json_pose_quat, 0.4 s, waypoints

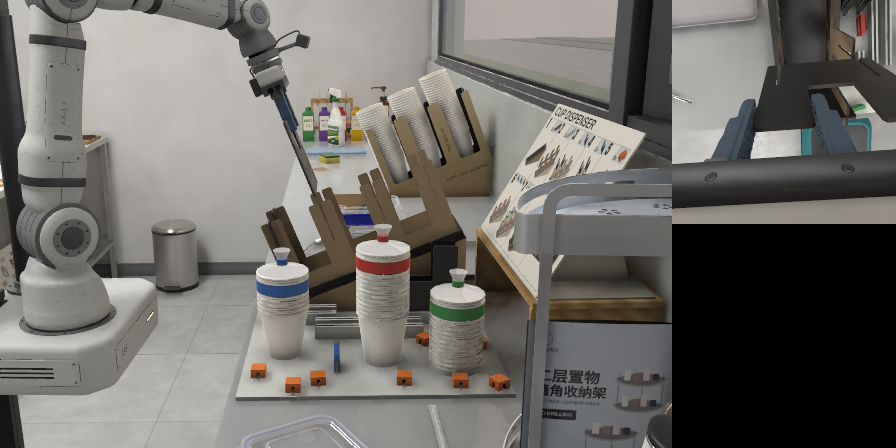R 440 295 371, 36 2 -93, 5 -100 0, 45. Camera 602 -1214 573, -5 96 -26, 100 5 -1
{"arm": {"position": [0.440, 0.295, 0.371], "rotation": [0.005, -0.983, -0.022, -0.185], "gripper": 0.045}}

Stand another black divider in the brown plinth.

{"arm": {"position": [0.486, 0.296, 0.260], "rotation": [0.003, -0.982, -0.023, -0.188], "gripper": 0.035}}
